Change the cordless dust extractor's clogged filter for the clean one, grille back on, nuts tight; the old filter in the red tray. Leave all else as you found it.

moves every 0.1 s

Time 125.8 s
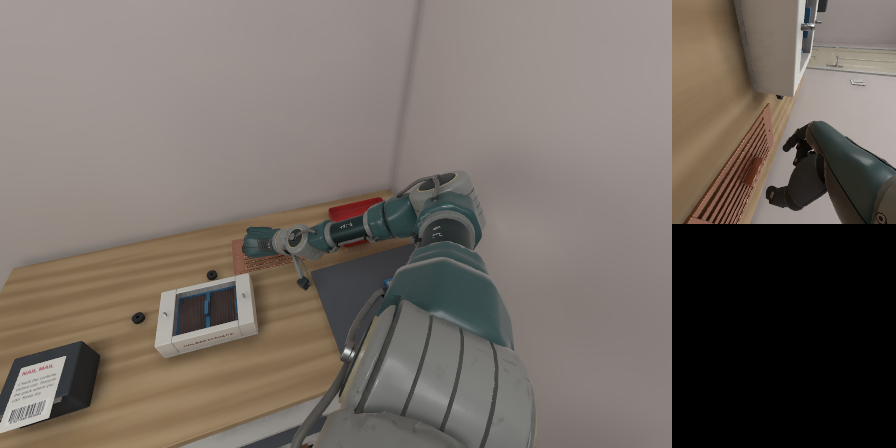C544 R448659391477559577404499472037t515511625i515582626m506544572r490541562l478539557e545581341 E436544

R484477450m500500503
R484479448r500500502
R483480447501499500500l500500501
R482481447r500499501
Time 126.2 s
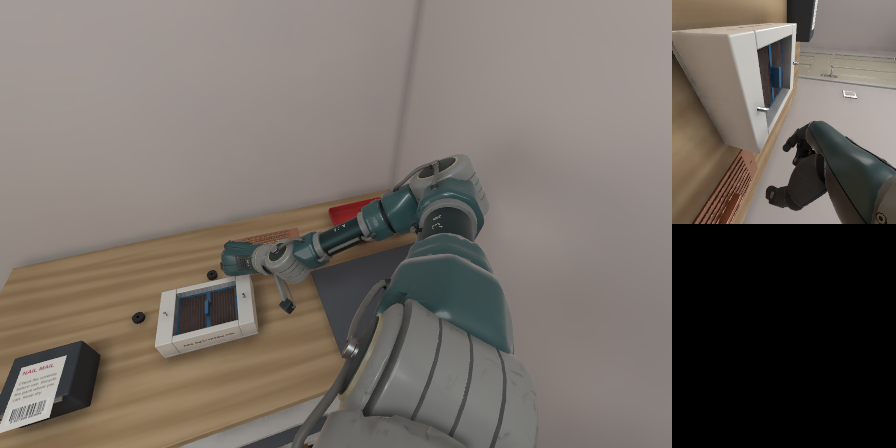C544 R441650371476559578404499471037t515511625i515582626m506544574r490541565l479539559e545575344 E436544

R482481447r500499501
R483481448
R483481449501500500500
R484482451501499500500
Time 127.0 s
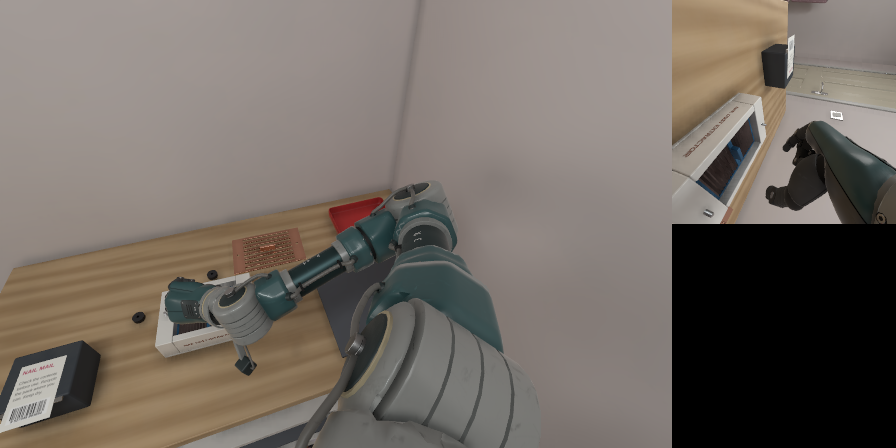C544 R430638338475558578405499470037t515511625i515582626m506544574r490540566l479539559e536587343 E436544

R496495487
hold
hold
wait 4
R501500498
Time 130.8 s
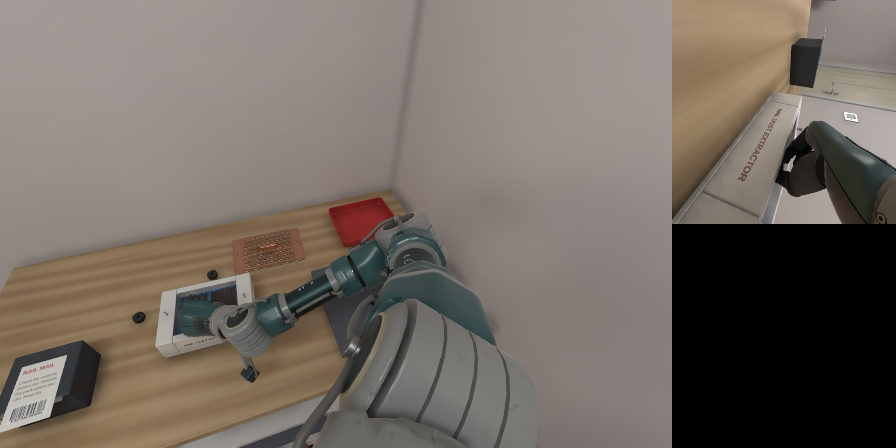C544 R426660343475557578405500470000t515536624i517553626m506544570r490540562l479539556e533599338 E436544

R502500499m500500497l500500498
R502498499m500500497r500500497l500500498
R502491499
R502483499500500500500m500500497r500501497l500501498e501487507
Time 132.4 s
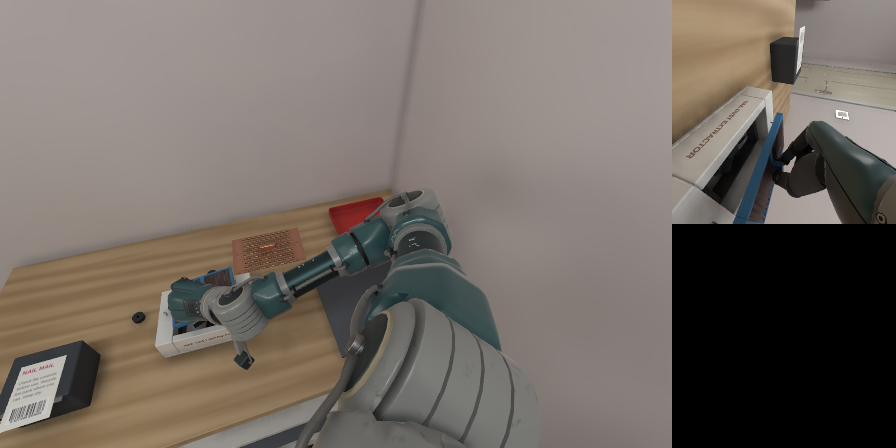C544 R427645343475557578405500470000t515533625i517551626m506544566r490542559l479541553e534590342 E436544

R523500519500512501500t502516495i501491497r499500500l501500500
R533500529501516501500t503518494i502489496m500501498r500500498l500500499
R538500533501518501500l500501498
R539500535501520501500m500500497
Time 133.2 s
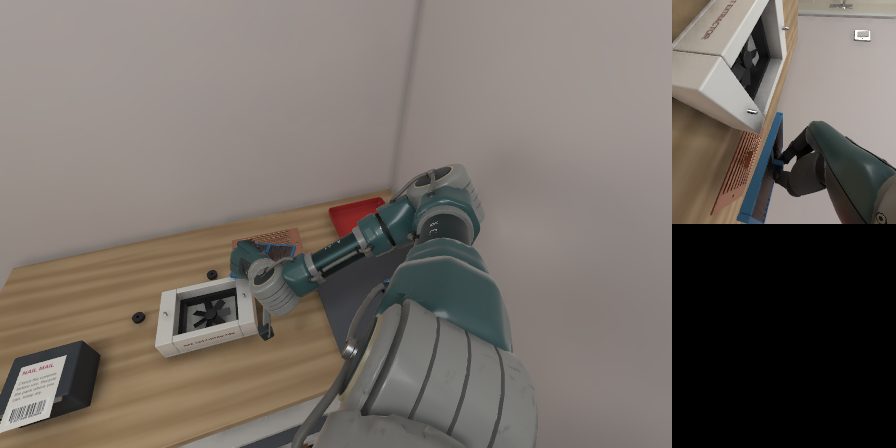C544 R455646369514557581402498518000t515535624i517552626m506545563r490543556l478542551e544579343 E436544

R540500536500520501500t503516495
R539500536500520501500t502514496i501486495
R539499536501520501500t503516494i502482493
R539500535501520501500t503519493i503479492
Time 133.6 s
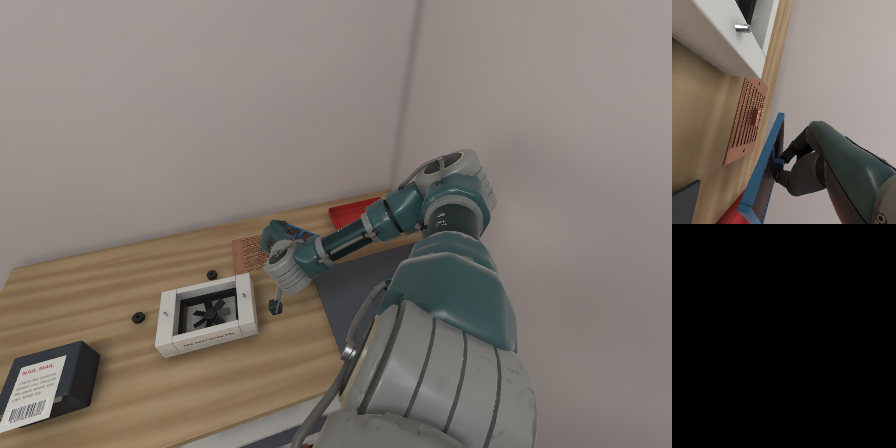C544 R472646384535557574411496545000t515536624i516553626m506545563r490543556l478542551e547573343 E436544

R539499536501520501500t503522491i504477490
R539499536501520501500t504525489i505475488
R540499537501520501500t504528488i505473487
R540500536500520501500t504529487i505472486
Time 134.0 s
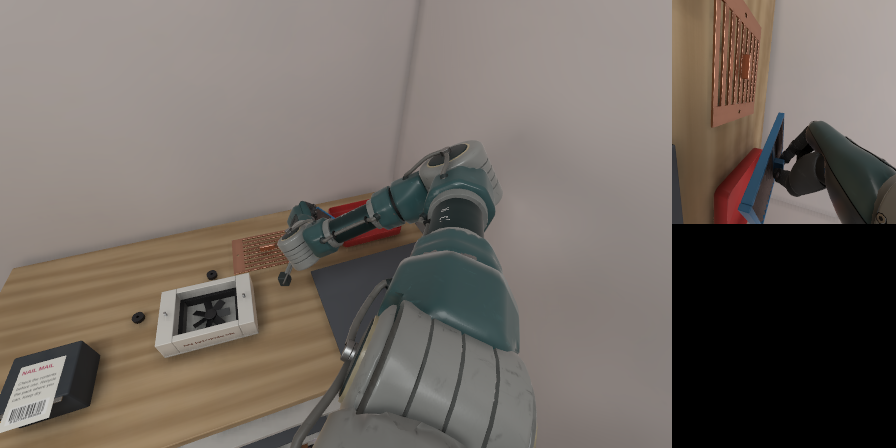C544 R491647401556557560429495571000t515536624i516553626m506545563r490543556l478542551e548570343 E436544

R540500536500520501500
R540499536501520501500
R540500537501520501500
R540502536500520501500e493510501
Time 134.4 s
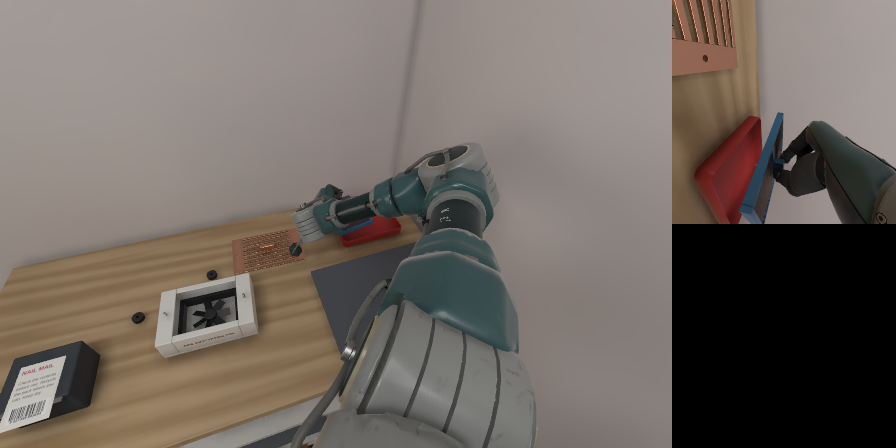C544 R506647414569557545449494586000t515537624i517553626m506545563r490543556l478542551e547570343 E436544

R538505535500519501500
R532510530501518501500
R526518523501515501500
R516523513501512500500
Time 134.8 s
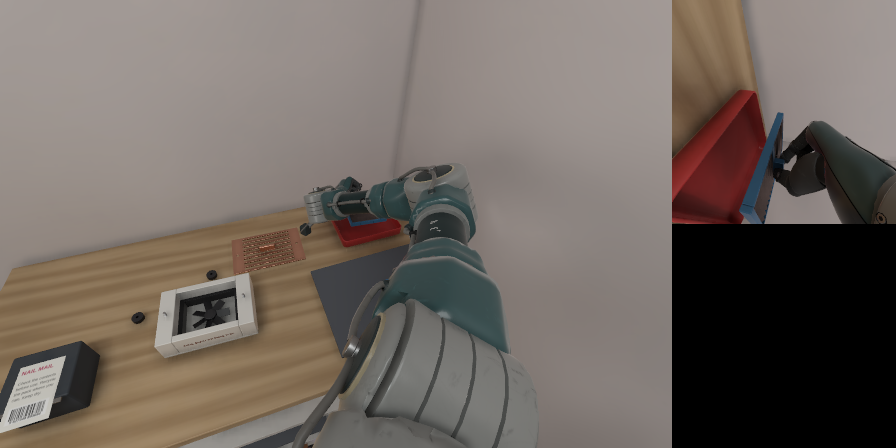C544 R519652426577559526473493596000t515537624i517553626m506545563r490543556l478542551e542579343 E436544

R508521506500509500500
R502514501500505500500
Rt505525489i505474488m500500499
Rt504517494i503483493r500501499
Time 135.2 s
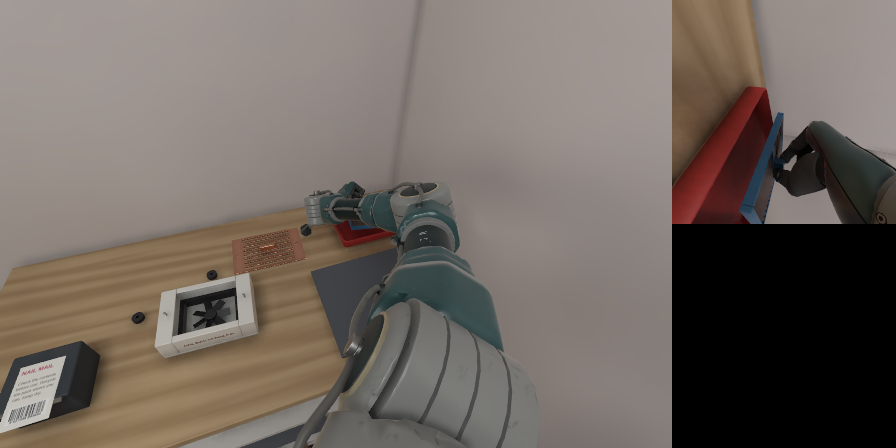C544 R522658428579559519481493598000t515537624i516553626m506545563r490543556l478542551e537586342 E436544

Rt503513496i502486495
hold
hold
R500499498501498500500
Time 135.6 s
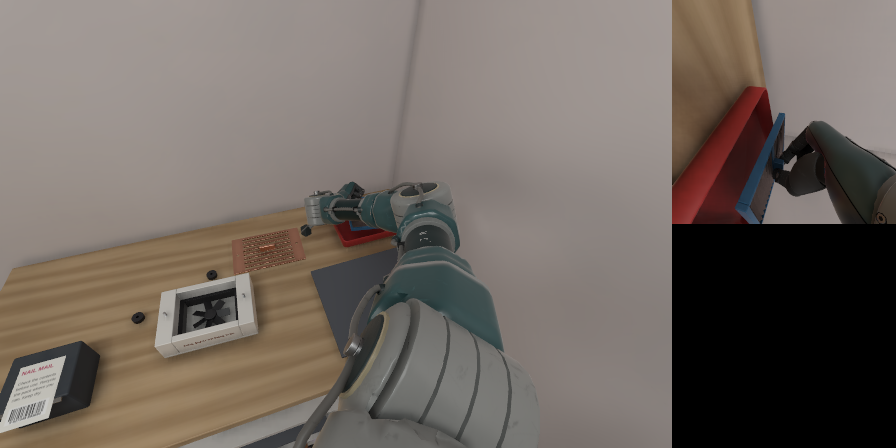C544 R522658428579558520481493598000t516535624i516553626m506545562r490543555l478542551e537586342 E436544

R501501498502496500500
R502501498502494500500
R501502498502493499500
R501502498502492499500
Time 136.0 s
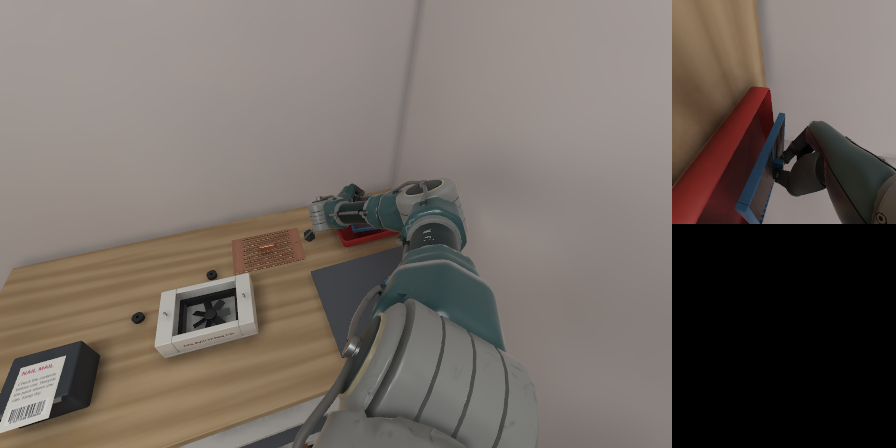C544 R522659428577557528473490596000t516535624i516553626m506545562r490543555l478542551e540585342 E436544

R501502498502492500500
R501502498502494500500
R501504498
R500505499
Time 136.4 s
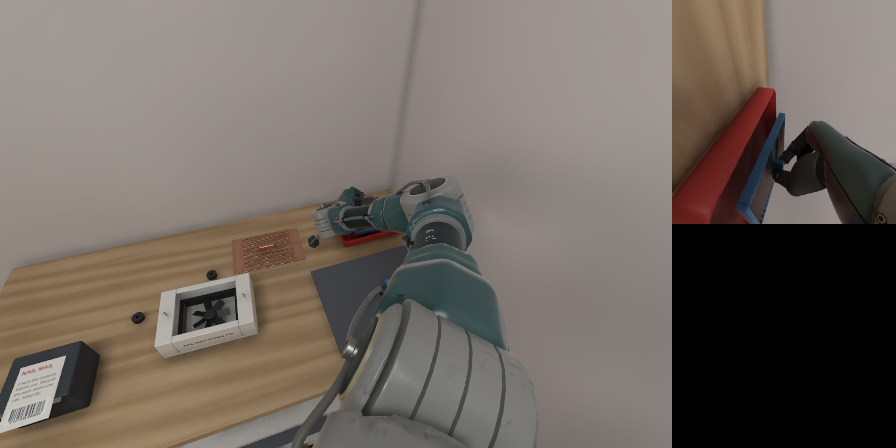C544 R522661428575556534466489593000t516535624i516553626m506545562r490543555l478542551e541584342 E436544

R500505499
R500505499
R501505498
R501504498
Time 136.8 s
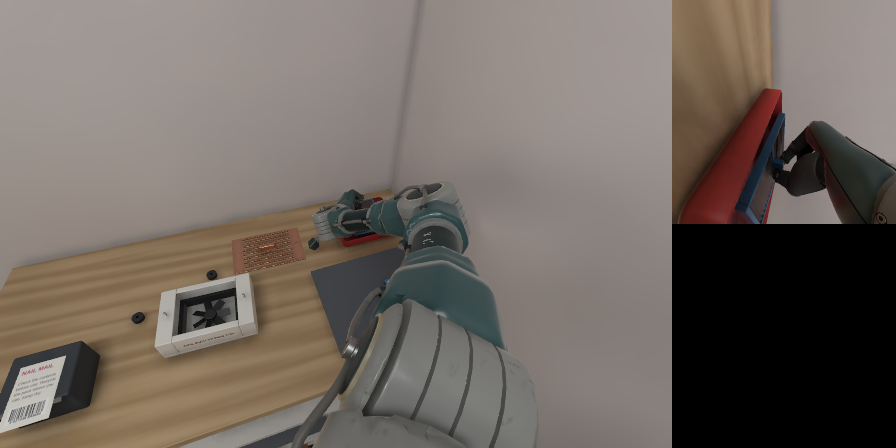C544 R522663428575556534466489593000t516535624i516553626m506545562r490543555l478542551e541586341 E436544

R501504498
R500505499
R500505499
R500505498
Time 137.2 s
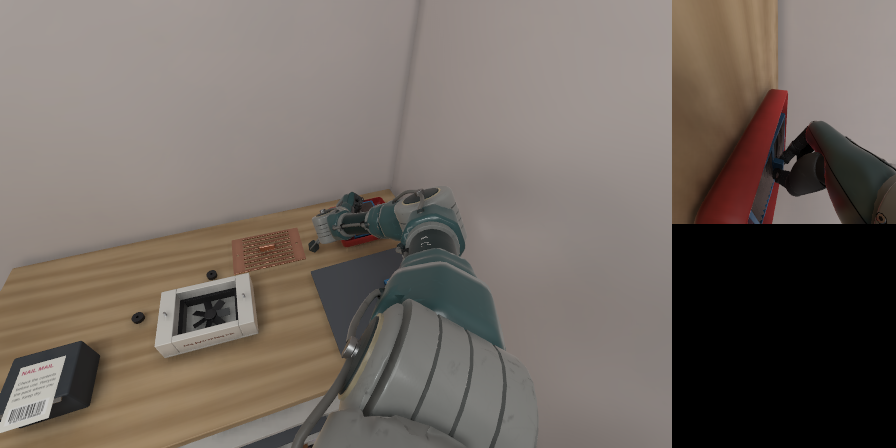C544 R522666428575557534466489593000t516535624i516553626m506545562r490543555l478542551e540588341 E436544

R501505498
R501505499
R500505499
R500505498
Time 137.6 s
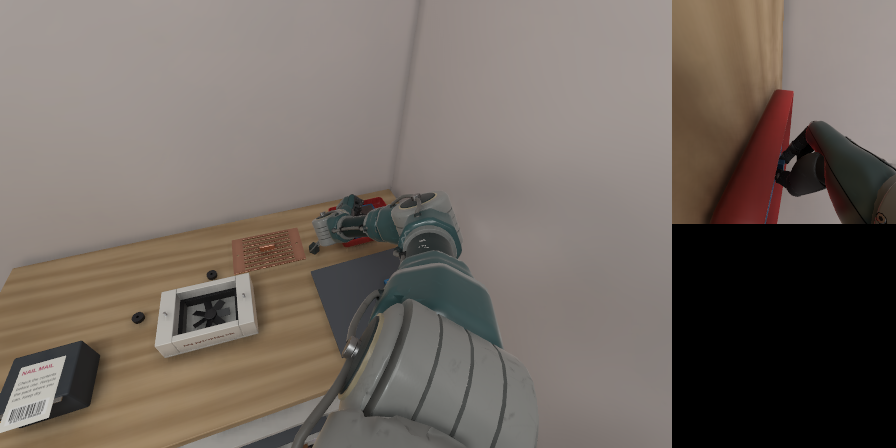C544 R522668429575556534466488593000t514536624i516553626m506545562r490543555l478542551e538590341 E436544

R501498498t504516494i503485494
Rt505517494i503483494
hold
hold
R500499498
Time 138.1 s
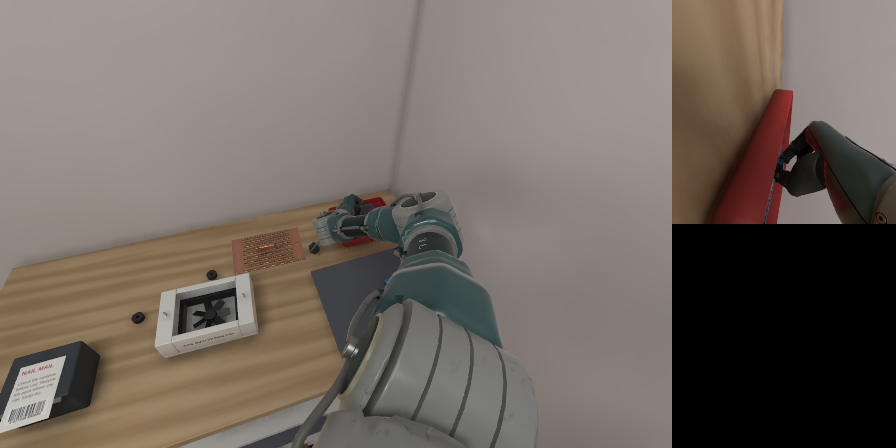C544 R522668428575556534466489593000t515536624i516553626m506545562r490543555l478542551e539590340 E436544

hold
Rt503513496i502487496
Rt501504499i501496499
R500498499t500499500i500501500
Rt500499500
R501498498t500499499i499502500
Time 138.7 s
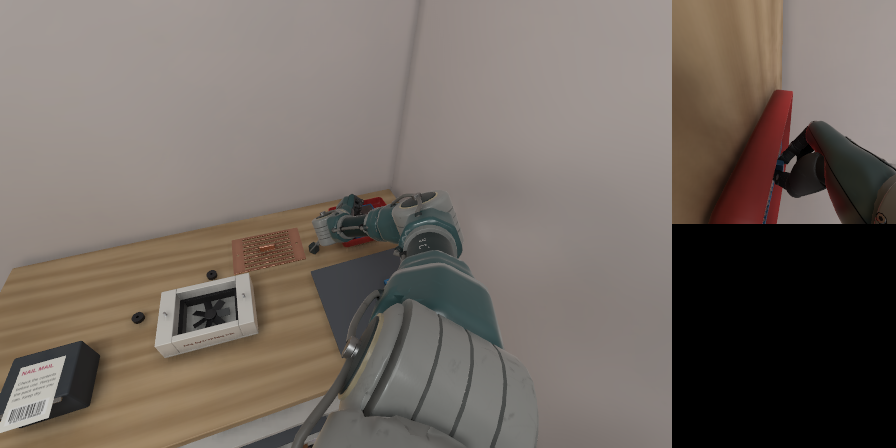C544 R522667429575557534466489593001t514533625i517553626m506545562r490543555l478542551e539590340 E436544

R501498498t500499499i499504500
R501497498t501496500i499510500m500500502r500499501l500499501
R500496499t501490500i498521499m500499506r500499502
R501493498t501487500i499519497m500499509r500498506l501498505
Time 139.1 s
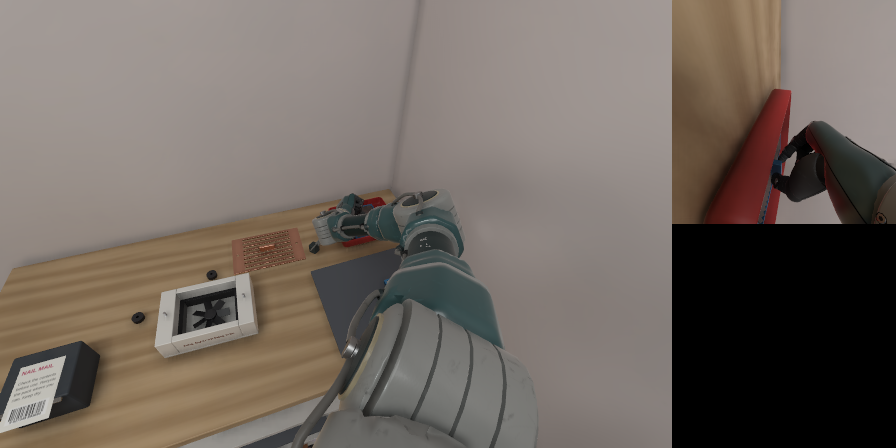C544 R522667428575557534466489593013t515527624i515565626m506544566r490542557l478541552e539589341 E436544

R502484495500497500500t500492500i499511499r500499504l501499504
R505475490500493499500t500498500i500502500m500501504r500498507l501499506
R511476476499487499500t500502500i500498501m500500503
R517486460499481499500m500500502r500499505l500499504
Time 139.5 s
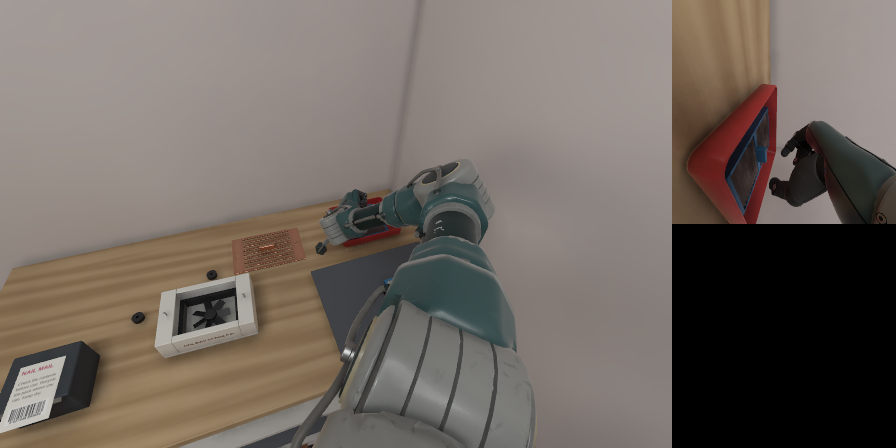C544 R525659422571556543454490588020t515522624i515571625m506544572r490540564l479540558e547577342 E436544

R521494450499478498500m500500502r500500502l500500502
R522498447498478498500l500500501
R522500447498478498500m500500501
R523500447498478498500
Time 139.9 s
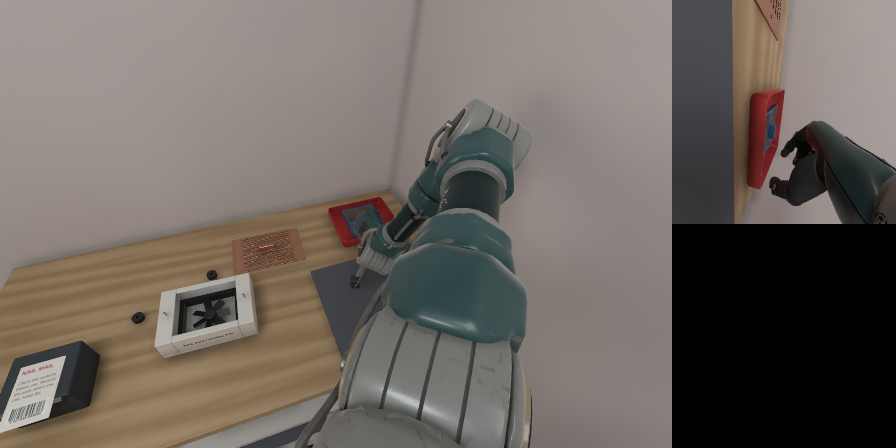C544 R533658402556555562429493570019t515523624i515571625m506544574r490540566l478539559e550555343 E436544

R524500447498478498500
R524500448498478498500
R523500448498478498500
R523500449498478498500
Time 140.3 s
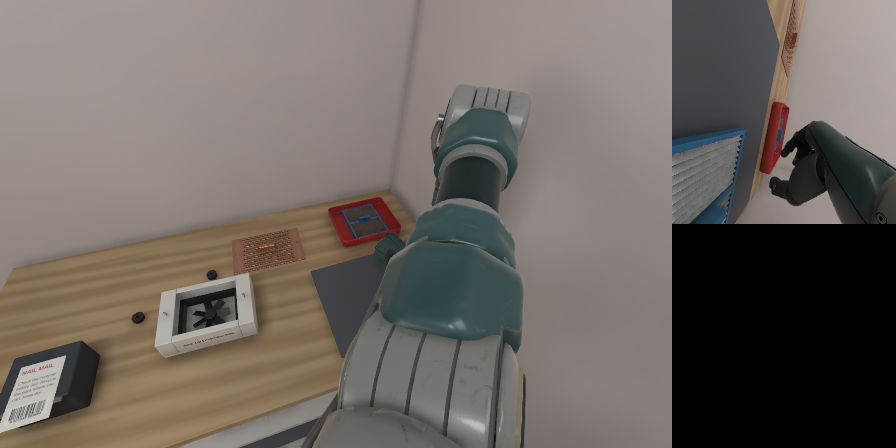C544 R542657382536556575411497546019t515523624i515571625m506544574r490540566l478539559e548548344 E436544

R522500451498479498500
R521500454499481498500
R519500460499483499500
R516500466499486499500
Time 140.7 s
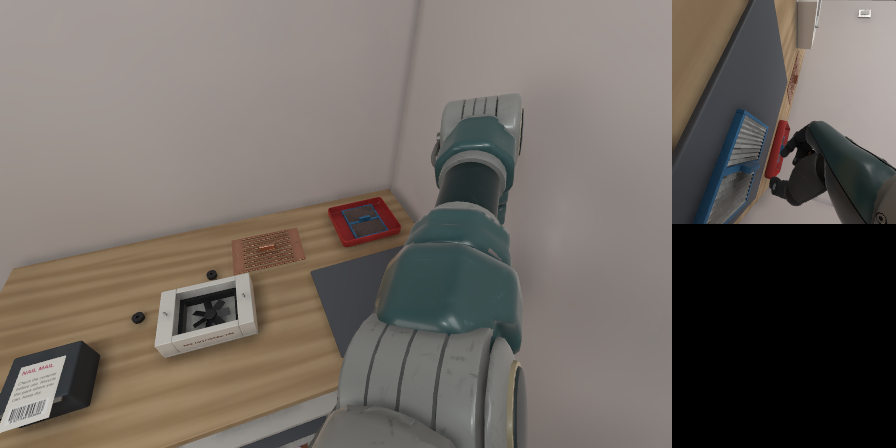C544 R550657365517557580402499521019t515523624i515571625m506544574r490540566l478539559e549551344 E436544

R512500474499489499500
R509500480500491499500
R505500488
hold
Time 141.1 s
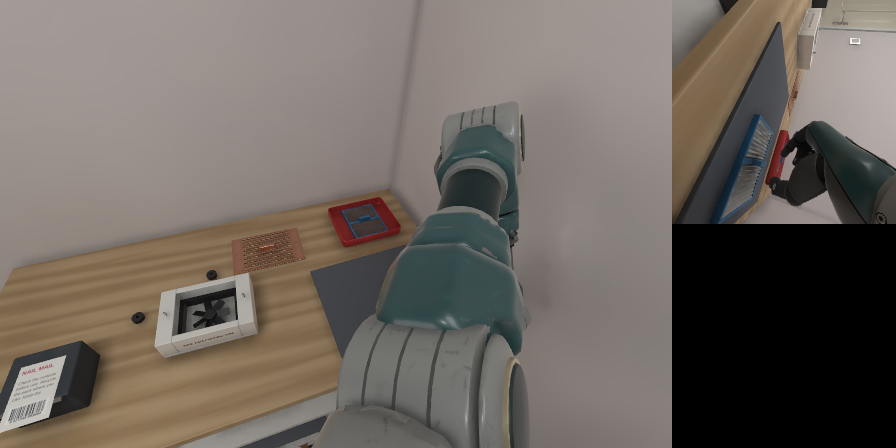C544 R553657358509557582401500511019t515523624i515571625m506544574r490540566l478539559e550554343 E436544

R499500499500500500500
R499500500
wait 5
R498499500
hold
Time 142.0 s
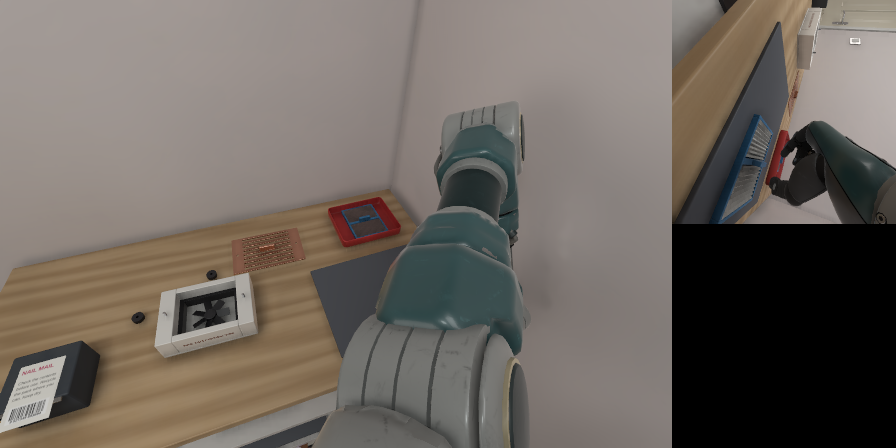C544 R552657358509557581401500511019t515523624i515571625m506544574r490540566l478539559e550554343 E436544

hold
hold
R500510504t500504500i500495500
R500519508500501500500
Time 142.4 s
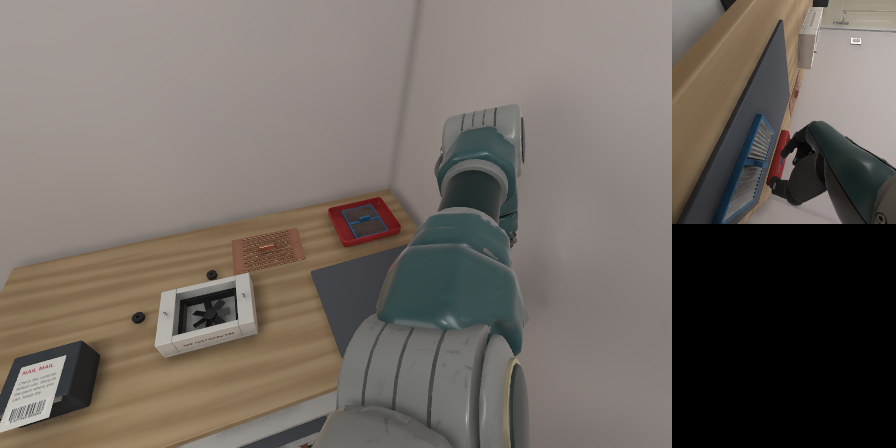C544 R552660360509557582401500511017t515524624i515569625m506544574r490540566l478539559e551554343 E436544

R500522508t500504500i500495500
R501516504t500504500i500495500
R500509501t500504500i500495500
Ri500495500
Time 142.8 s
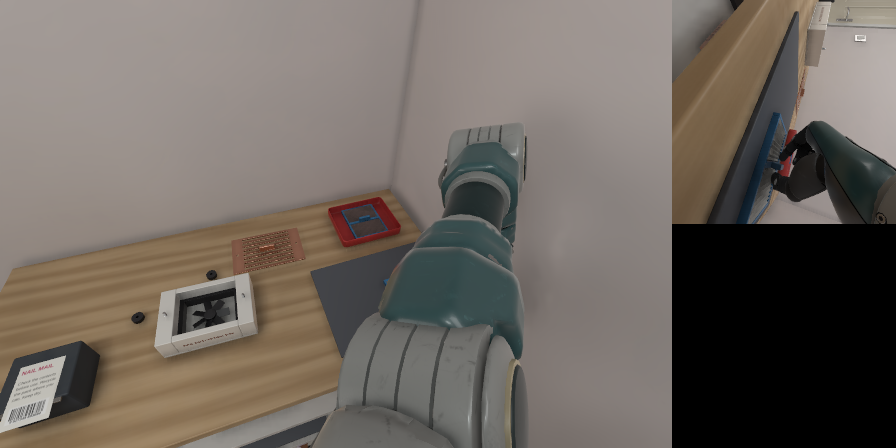C544 R552666361510557581401500512009t515529624i515563626m506544574r490540566l478539559e553560342 E436544

Rt500504500i501495500
Rt500504500i501495500
Ri501495500
Rt499504500i500495500
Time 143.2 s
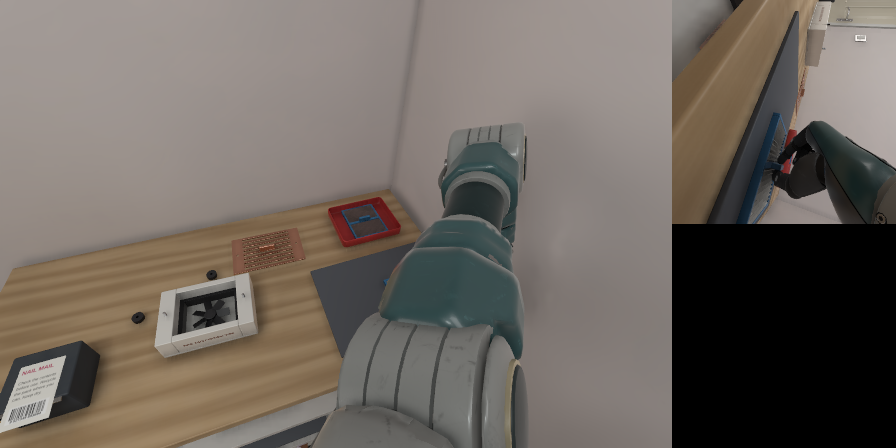C544 R552666361510557581401500512003t516533624i516558626m506544574r490540566l478539559e553560342 E436544

Rt499504500i500494500
Rt500502500i500497499
Rt501506498i501493497m500500499r500500499l500500499
Rt502510496i502489495m500500497r500500497l501500497
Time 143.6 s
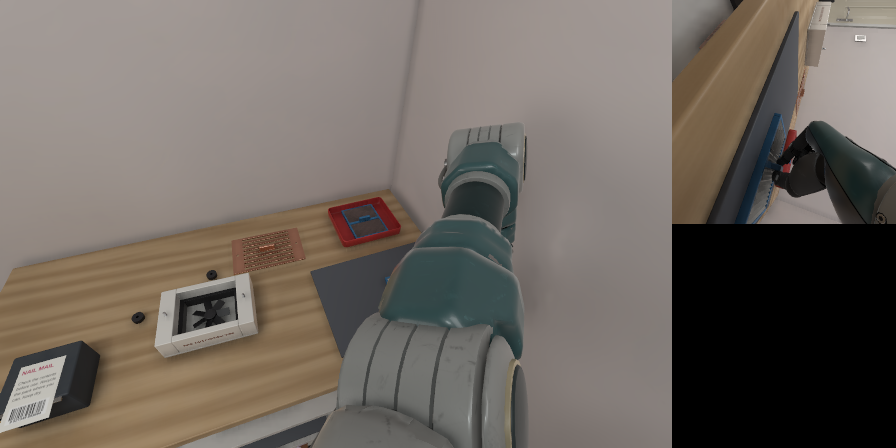C544 R552666361510557581401500512001t515533625i516553626m506544573r490540565l478539559e553560342 E436544

Rt502512496i502492496
Rt501516496i502489496m500500497r500500497
Rt500513497m500500497r500500497l501500498
Rt500511497i502486495m500500497l500500498
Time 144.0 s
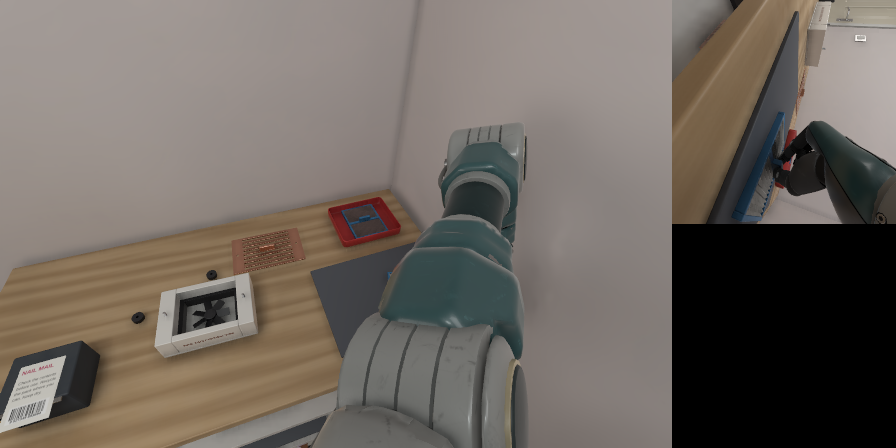C544 R552666361510557581401500512000t516537624i516555626m506544570r490540562l479539556e553560342 E436544

Rm500500497r500500497l500500498
Ri502486495m500500497r500500497l500500498
R500498499
R500496499m500500497r500501498l500501498
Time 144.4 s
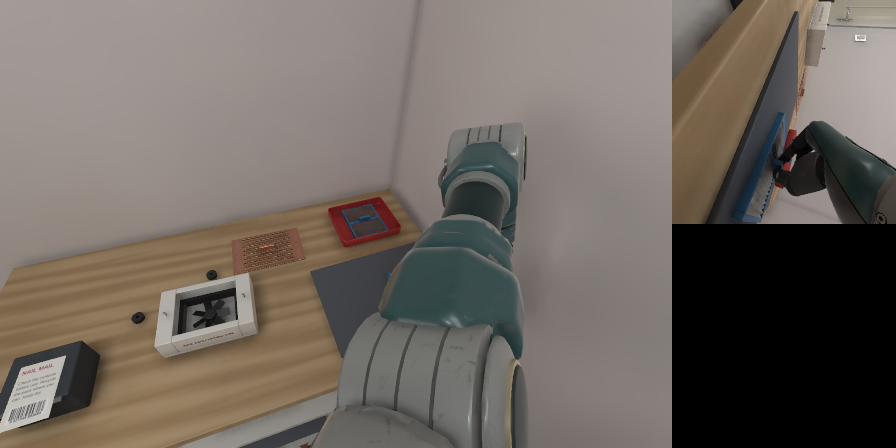C544 R553665361510557581401500512000t516536624i516554626m506544566r491540559l479539553e553560342 E436544

R500489499
R499484499
R499487499m500501498r499501499l500501499
hold
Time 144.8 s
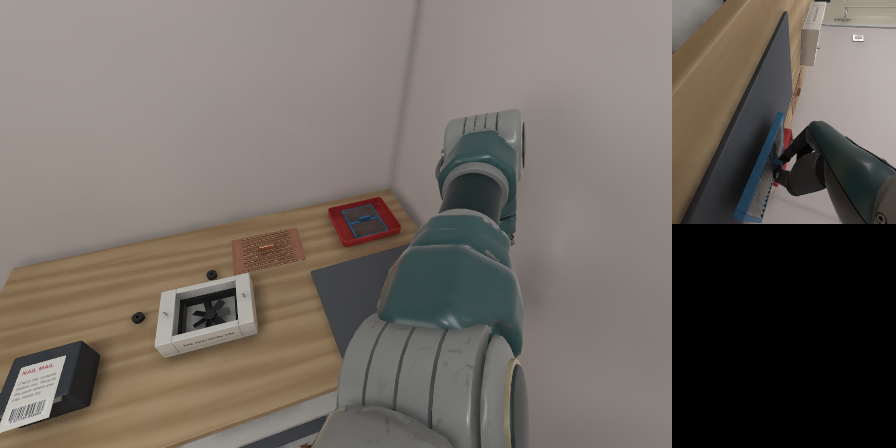C544 R552661361510557581401500512000t516536624i516554626m507544564r490541557l479541552e551556343 E436544

hold
Rr500501499l500501499
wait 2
R499483499t502518493i504480491m500500501r500501500
R496468499500498499500t503527488i506471485l501499501
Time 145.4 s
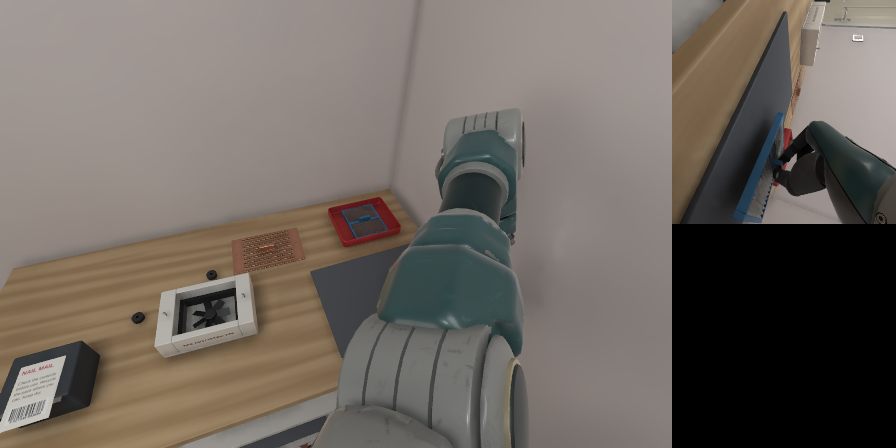C544 R552659361510557581401500512000t516536624i516554626m506545563r490542556l478542551e550554343 E436544

R483459497499497499500t503528488i506470485
R467462494499496499500m500500499
R453473492499496500500i506471485l500501499
R445485491500496500500i506470484
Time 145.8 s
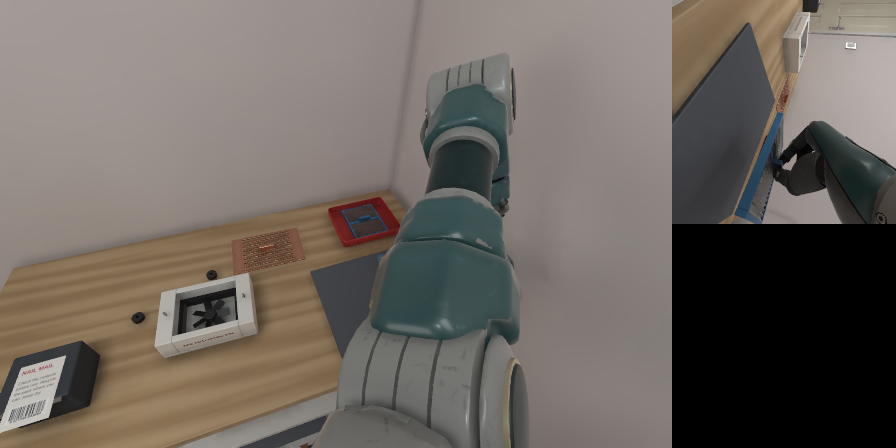C544 R544645360507558581400501508000t516537624i516554626m507545563r490543557l479541552e542539345 E436544

R442494491500496500500
R442498491499496499500
R441499491499495499500
R441499490499495500500
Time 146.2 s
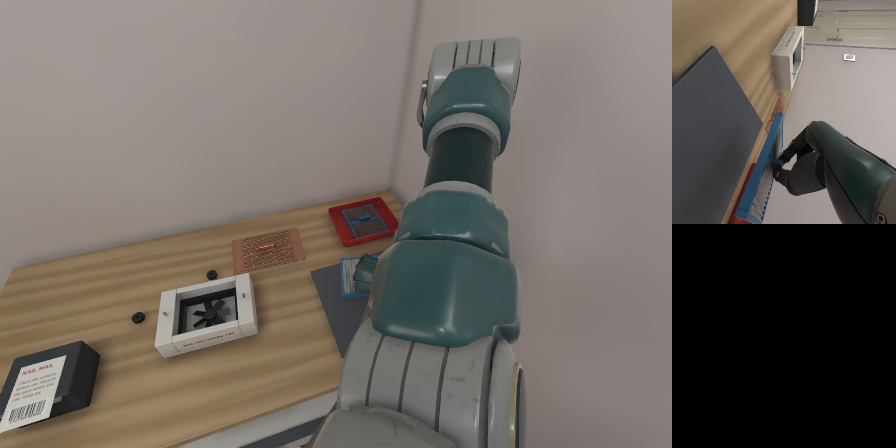C544 R520643357503559581400502502000t516537624i516553626m507545563r490543556l478542551e541534344 E436544

R442499490499496500500
R442500490499496500500
R442500490499496499500
R442499491499496499500
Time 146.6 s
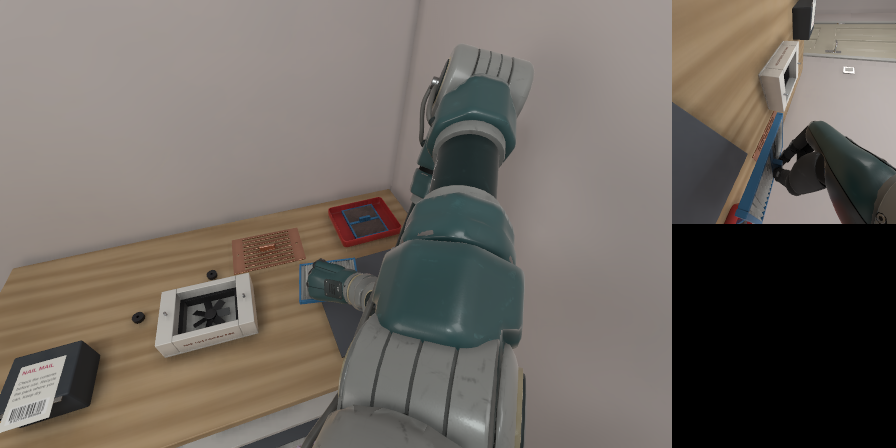C544 R496643353499560580400503496000t516537624i516553626m507545563r490543556l478542551e544539344 E436544

R442499490499496500500
R442499490499496500500
R442500490499496500500
R442500491499496499500
